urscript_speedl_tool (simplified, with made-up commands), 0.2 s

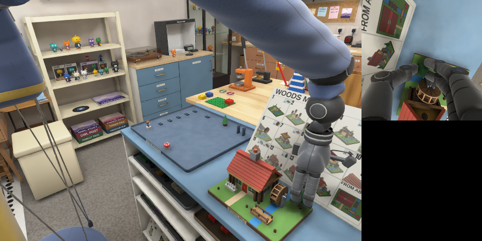R 313 483 483, -3 100 -3, -63 -4 -77, 12, tips 0 -19 176, 15 14 178, -15 17 178. Camera 544, -3 43 90, 100 7 0

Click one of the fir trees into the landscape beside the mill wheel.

speedl(in_tool([-0.003, -0.002, 0.026, 0.00, 0.00, 0.00]), a=5)
rq_move(255)
set_thumb([0.000, 0.000, 0.000])
set_index([0.000, 0.000, 0.000])
set_middle([0.000, 0.000, 0.000])
